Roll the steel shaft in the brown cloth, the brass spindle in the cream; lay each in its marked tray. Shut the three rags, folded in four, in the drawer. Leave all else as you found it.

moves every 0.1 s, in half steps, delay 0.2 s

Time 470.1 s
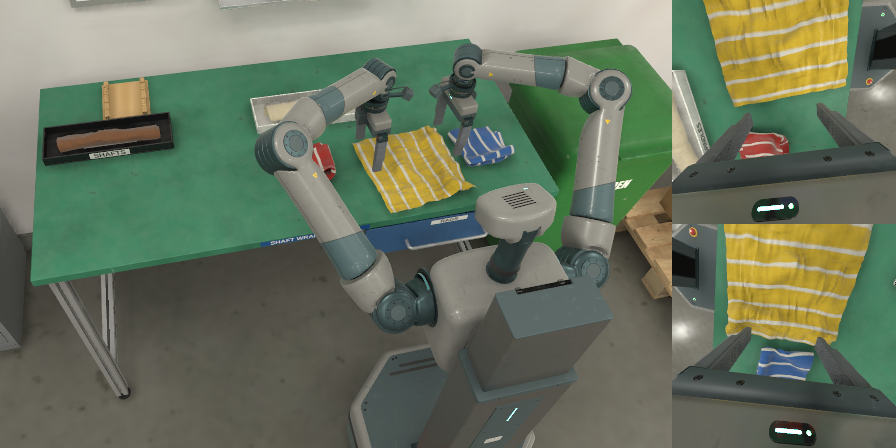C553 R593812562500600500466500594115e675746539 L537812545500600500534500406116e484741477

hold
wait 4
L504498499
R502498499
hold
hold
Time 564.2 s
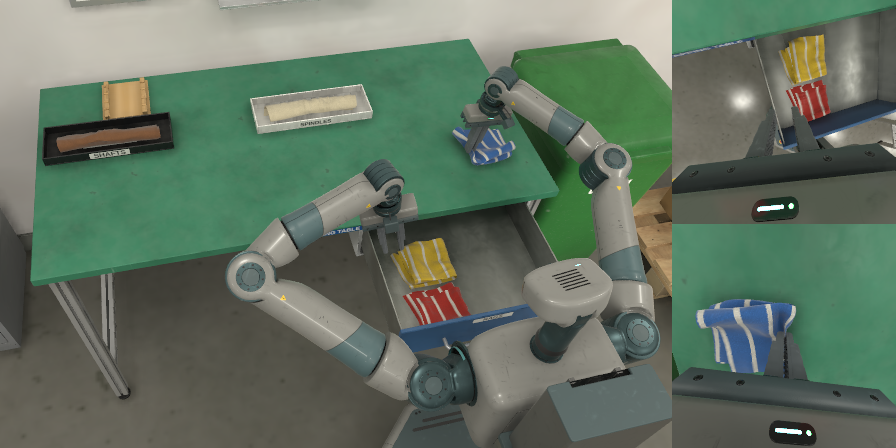C553 R615832572491599506403493476003e683782511 L550813467520598505597480515028e470773419

R499488496501500496500 L493496496
R497476495502500494500 L483496493501500496500
R495466494503500490500 L474494490501500496500
R495454494503500488500 L464492487502500494500
R493446494504500487500 L456490487502500494500
R492440491505500485500 L450490485502500494500
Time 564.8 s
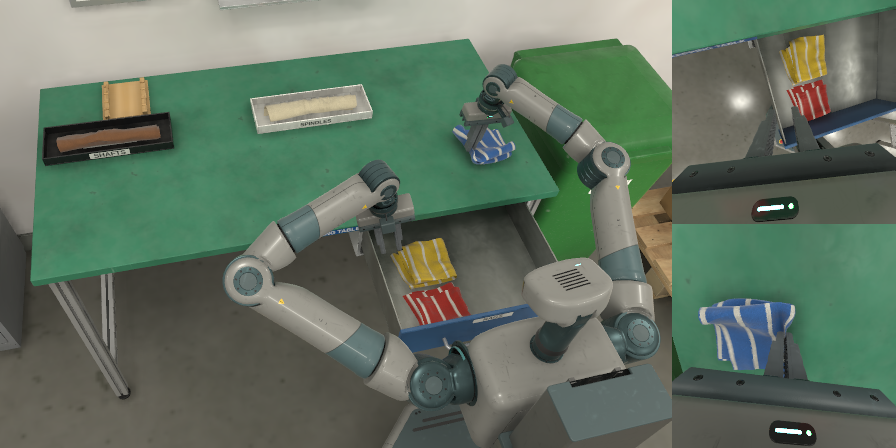C553 R614830572494600507403496476003e680780511 L548813467521598505596478515028e468774416

R493438490505500485500 L448490485502500494500
R492434485505500483500 L445490482502500492500
R493432481505500483500 L442488479502500492500
R490428476505500483500 L435488475503500490500
R490426470505500483500 L427488470503500490500
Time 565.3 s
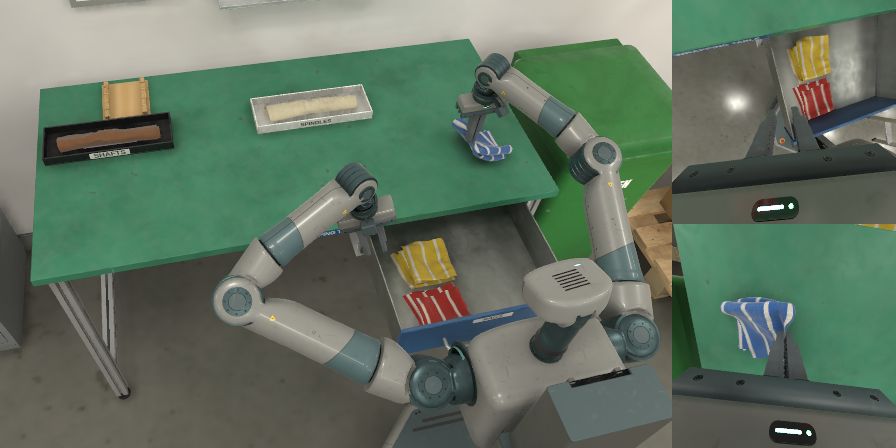C553 R612819570503600509403505476003e671773508 L538811464526596506595474515028e464780407

R492426464506500481500 L425488470503500488500e478536427
R494428457506500481500e451446467 L424488469503500488500
R497436447506500481500e468436461 L430488469503500488500
R503446438505500483500e488428457 L436488469503500490500
R510464424503500484500e513426456 L444488471502500492500
